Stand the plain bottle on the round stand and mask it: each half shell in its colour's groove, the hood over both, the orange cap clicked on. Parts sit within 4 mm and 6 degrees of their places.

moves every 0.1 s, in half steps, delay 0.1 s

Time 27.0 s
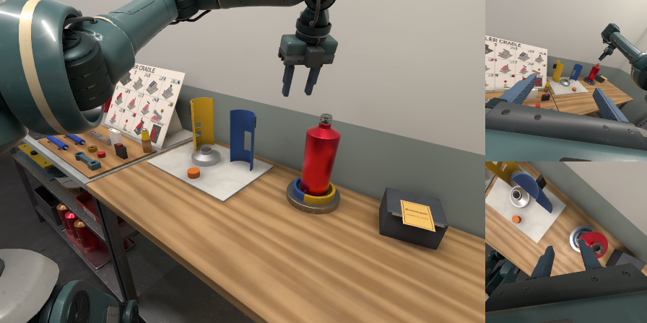C529 R533544411492595529596500527048e464493418 L337535424591507540541491409110e279579342

R487500507494460499500e496482493
R487500507495462497500
R489502506495462497500
R487504507495462497500 L500500500
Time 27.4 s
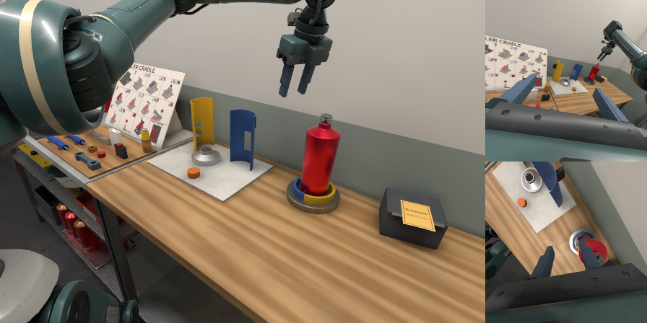C529 R531544413487596523586500551048e463490417 L337535424591507540541491409110e279579343

R488504509495462497497
R488502509495462497497
R490502508497462497500
R488504511497462497500
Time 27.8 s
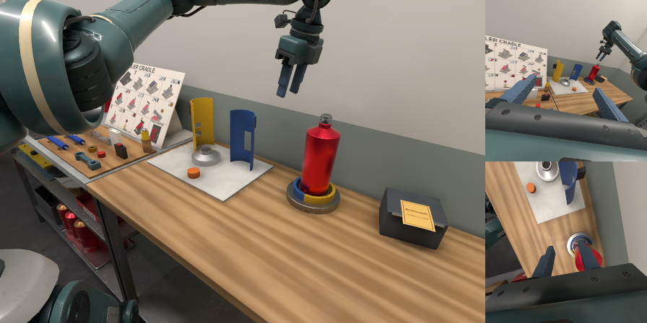C529 R528544414483598514566500575045e462491418 L337535424591507540541491409110e279579343

R488506511497462497500e486498503
R488506513497462497500e484498503
R487504513497460495500e485500505
R487506515497460495500e481502506
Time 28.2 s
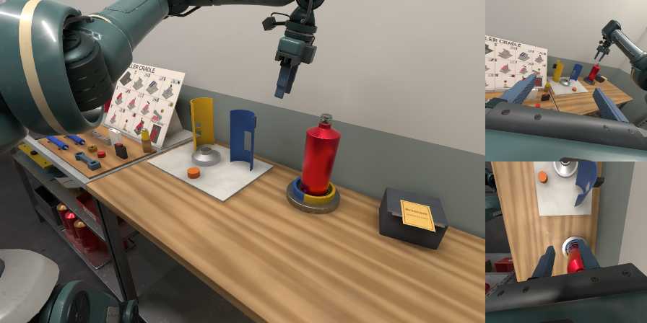C529 R525545417483598509545500589045e459491418 L337535424591507540541491409110e279579343

R487508517499462494500
R486508519499462496500
R484508522499462496500
R485510524499462494500
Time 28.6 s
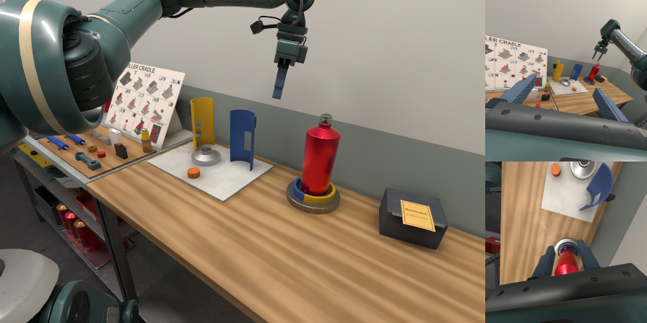C529 R523547420485599503517500598045e455491420 L337535424591507540541491409110e279579343

R483512526499462494497
R482512531499462496500
R483514534501462496500e476502503
R482516539501462496500e474502504
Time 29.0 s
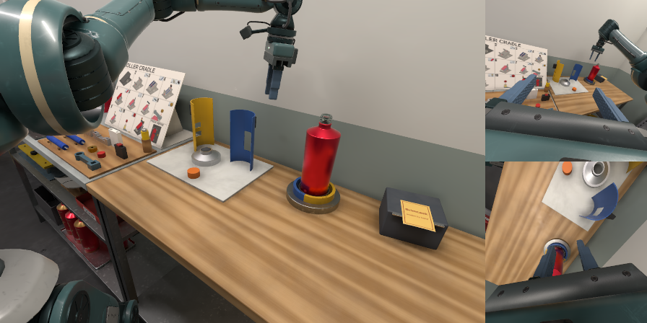C529 R519549427489599498485501599042e449493422 L337535424591507540541491409110e279579343

R480518541501462496500e474504504
R480520547503462495500
R480524551503462495500
R480524558503462495500
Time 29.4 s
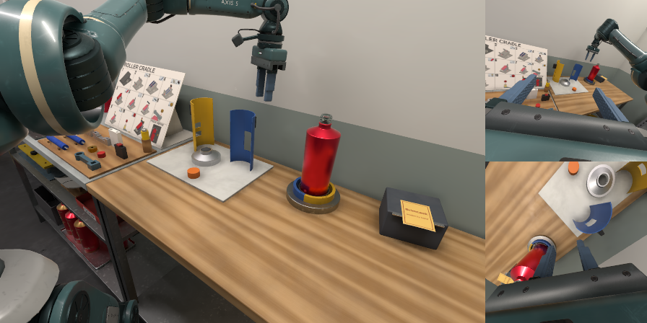C529 R515553436494600497458500591042e444494422 L337535424591507540541491409110e279579343

R479526564503462495500
R481526572503462495500
R482526578503462497500
R486522567503470497500e507514505
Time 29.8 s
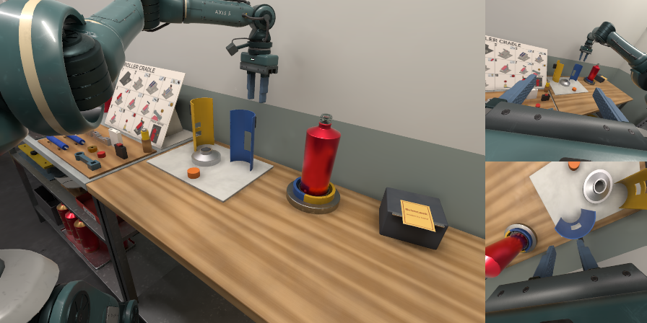C529 R511558449498600498437500578042e441498424 L337535423591507540541491409110e279579343

R492514547502480498500
R495506524502490500500
hold
hold
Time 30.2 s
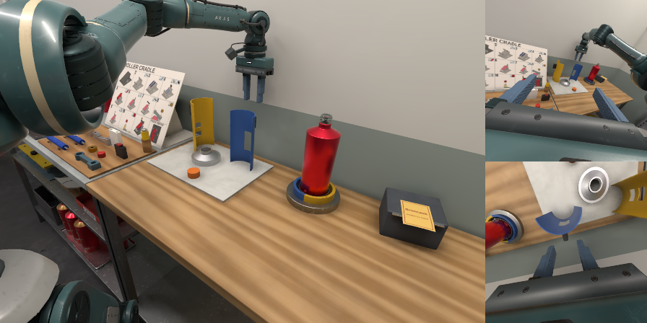C529 R509562459499600499425500566042e442501425 L337535424591507540541491409110e279579343

hold
R500518500500500500497
R502540498500500500494
R501558496
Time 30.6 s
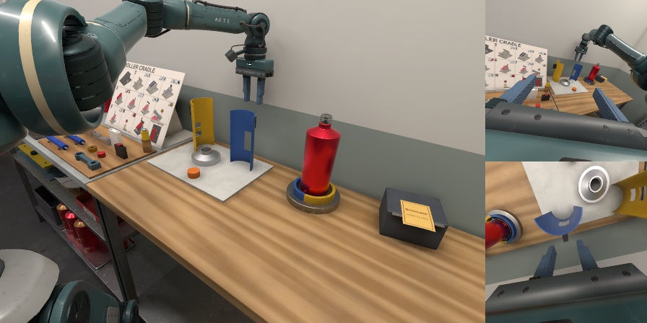C529 R509564459499600499425500566036e442502425 L337535423591507540541491409110e279579343

R501564496
R499562496e499526504
R499554496e501522504
R500540498e500516502
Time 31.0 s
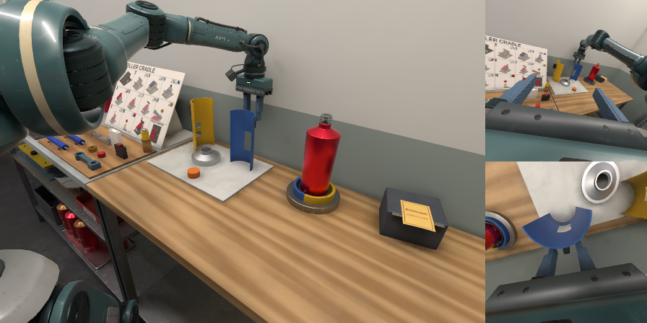C529 R509577459499600499425500566036e442508426 L337535424591507540541491409110e279579343

R500530498500500500497
R500516500
hold
hold
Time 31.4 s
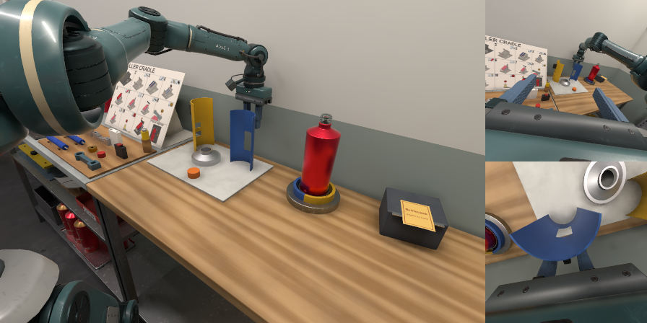C529 R509582458499600499425500566033e443511427 L337535424591507540541491409110e279579343

R500500500500500500468
hold
hold
hold
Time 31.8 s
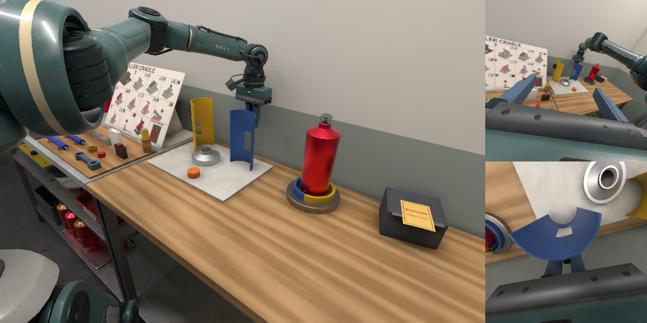C529 R509582458499600499425500566012e443511427 L337535424591507540541491409110e279579343

hold
hold
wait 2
R500476500
R502452498500498498500
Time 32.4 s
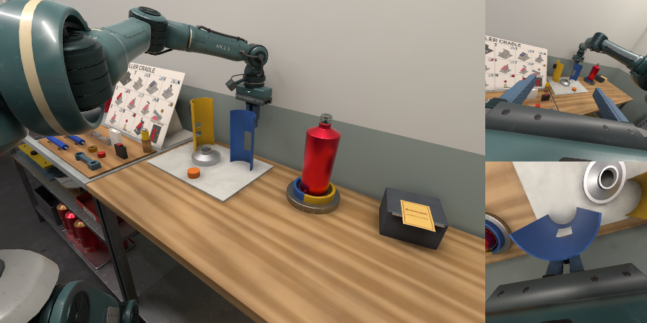C529 R509582458499600499425500566012e443511427 L337535424591507540541491409110e279579343

R503434487500488500500
R505430474500478500500
R509444465500470500500
R510464461500464500500e496464491
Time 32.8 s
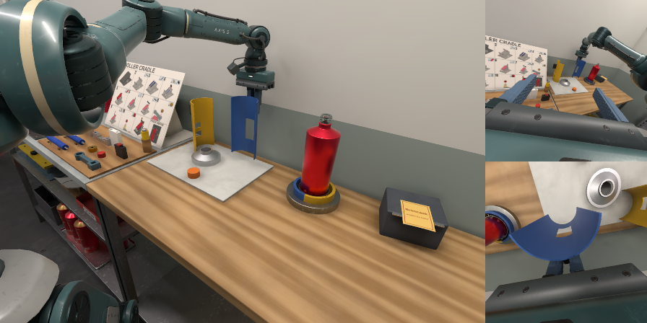C529 R510569455500600500418500557012e441505426 L337535424591507540541491409110e279579343

R510480461500462500500e500468492
R510488463498462500500
R511492465498460500500
R511494467498460498500
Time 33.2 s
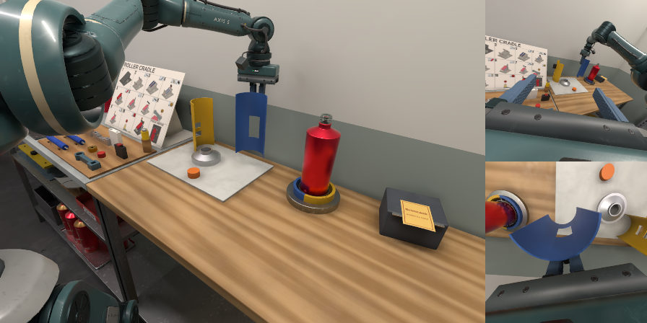C529 R512565448500600500407500536012e441498424 L337535423591507540541491409110e279579343

R511494473500462500500
R509496477500462500500
R512498479498462500500
R510500481498462500500e509484494
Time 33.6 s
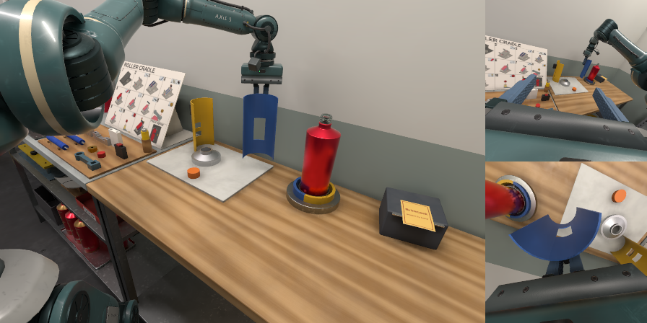C529 R514564441500600500400500504012e441495423 L337535424591507540541491409110e279579343

R511500485500462500500e511484494
R509500486500460500500e509486494
R511502485500460500500e511488494
R511504485500462500500e511490495
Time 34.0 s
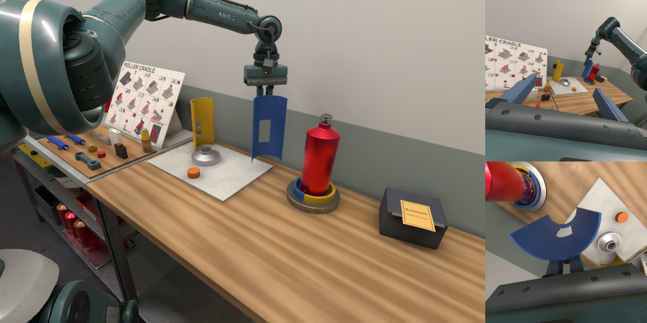C529 R516564438500600499403500475012e444493422 L337535424591507540541491409110e279579342

R515504482498462498500e515490495
R519504482498462498500e519490494
R526508478500462500500e527492494
R532510477500462500500
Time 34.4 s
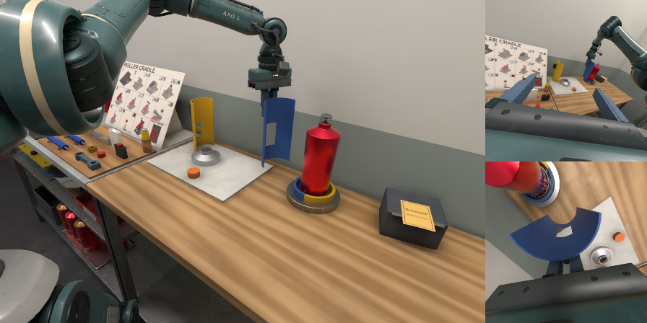C529 R520566434501600499414500449012e447490421 L337535424591507540541491409110e279579343

R539510473500462500500
R543508472500462500500
R540508475500470500500
R533506481498480498500
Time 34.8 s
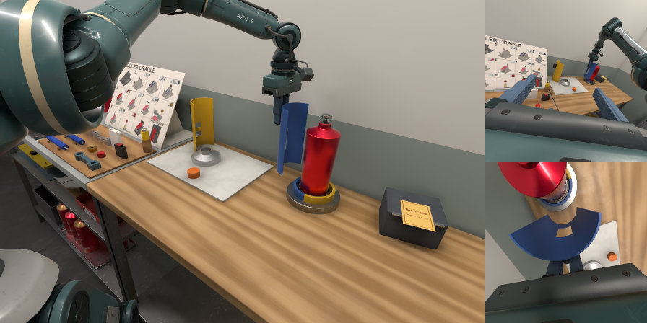C529 R528568428500600500432500427012e455489419 L337535424591507540541491409110e279579342

R518502490500490498500
hold
R500498498500500500500
hold
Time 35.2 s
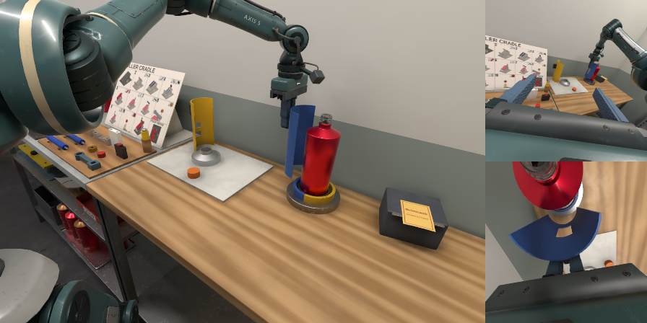C529 R531569426501600500437500423012e459489418 L337535424591507540541491409110e279579342

R502500498
R513506487
R527510476
R537514465498498500500
R537516465
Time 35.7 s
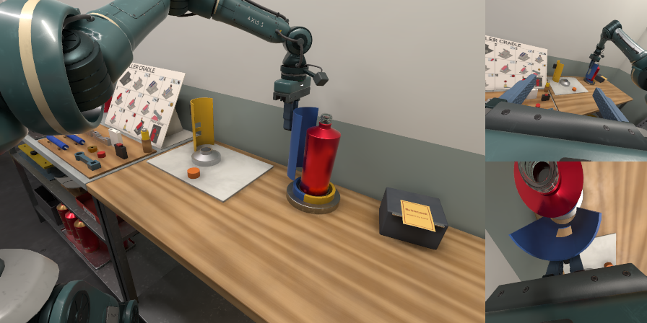C529 R533570424501600500437500423012e462490417 L337535424591507540541491409110e279579342

R527520476
R513522487e521506493
R503526495500500500500
R500526498
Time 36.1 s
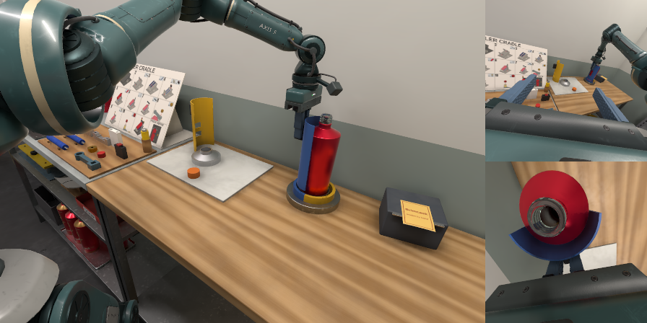C529 R540575418500600499437499422012e469492416 L337535424591507540541491409110e279579343

R500526500
R502522500
R502512500
hold
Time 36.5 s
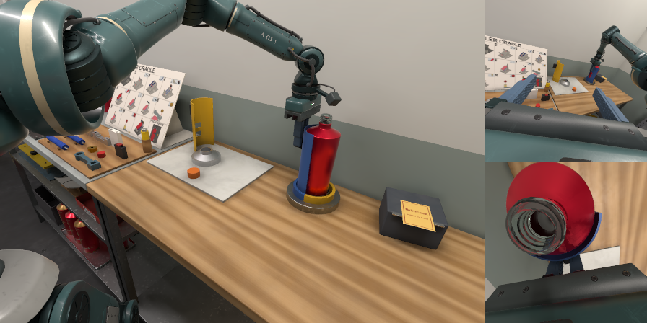C529 R540580418500600499437499422012e470495416 L337535424591507540541491409110e279579343

R500506500
hold
R500506500500500500521
hold
hold
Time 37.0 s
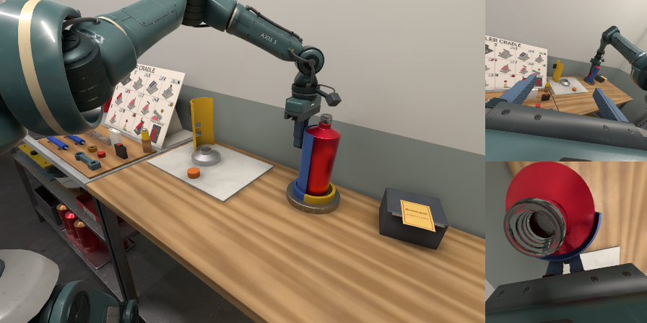C529 R540580418500600499437500422015e470495416 L337535423591507540541491409110e279579343

hold
R500494500
R500474500
R498450502
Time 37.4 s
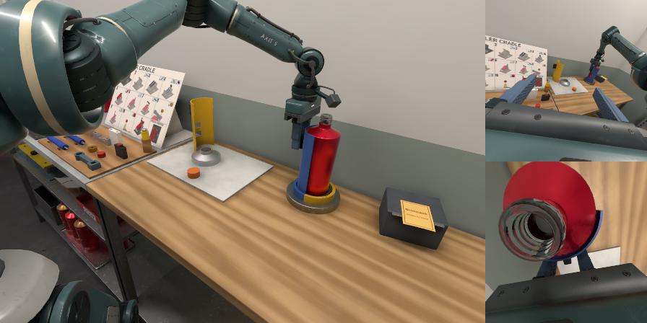C529 R540581417500600499437499422033e470495416 L337535423591507540541491409110e279579343

R493434506
R486432511
R465440528
R442452545498500500503e441474509
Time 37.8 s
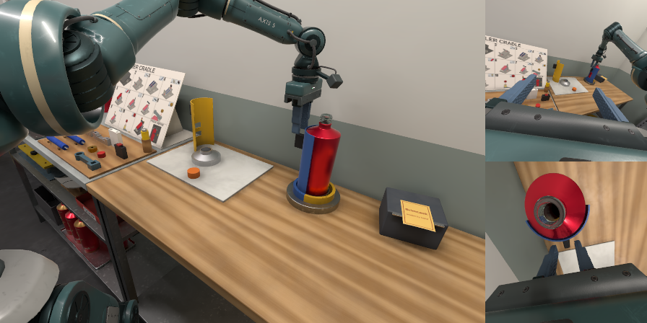C529 R539568419500600499437500422033e466490416 L337535423591507540541491409110e279579343

R425466559498500498500e427482512
R416480567e421492513
R413490568
R411494571500500500500
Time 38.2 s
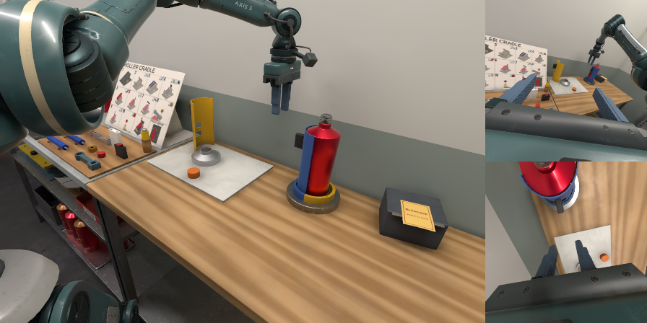C529 R527561429501600498438499422036e451486418 L337535423591507540541491409110e279579343

R411500571500500498500
R411502571498500498503
R411500569e437512501
R411500569e444510498
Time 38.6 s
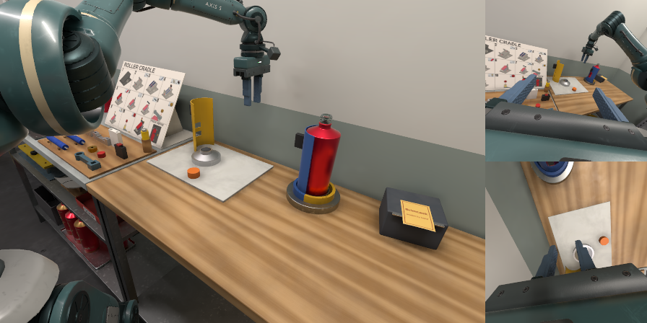C529 R506559446503600497437500422039e435489420 L337535424591507540541491409110e279579343

R411500569500500500500e448514497
R411502571e452518498
R411498573e461518498
R413498572500500500500e469520501
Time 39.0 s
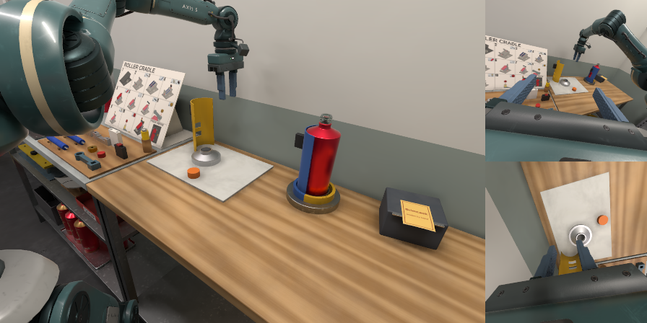C529 R487559461503600497437499422039e423492420 L337535424591507540541491409110e279579343

R412498575e478522501
R414500574e487524505
R416506576e498530509
R422512572e509532512
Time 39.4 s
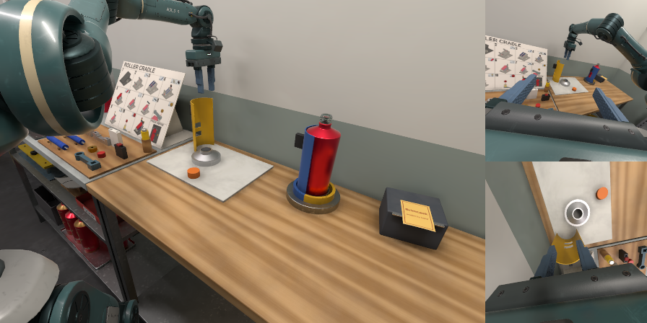C529 R468559477504600496437499422039e418497421 L337535424591507540541491409110e279579343

R439516558500500500500
R458514542
R478508521
hold
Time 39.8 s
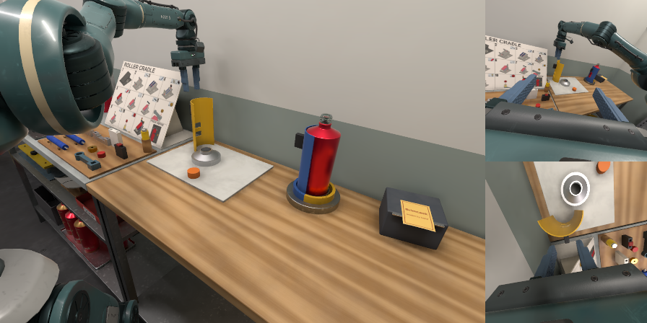C529 R455561490504600496437499422039e421504423 L337535424591507540541491409110e279579342

hold
hold
R502520500
R503540497502500500496
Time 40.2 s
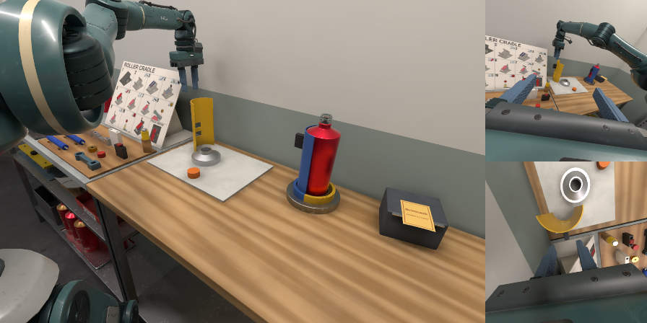C529 R454561491504600496437499422039e421504423 L337535423591507540541491409110e279579342

R505558497
R505564497
R505562495
R505552495500502500500e500516502
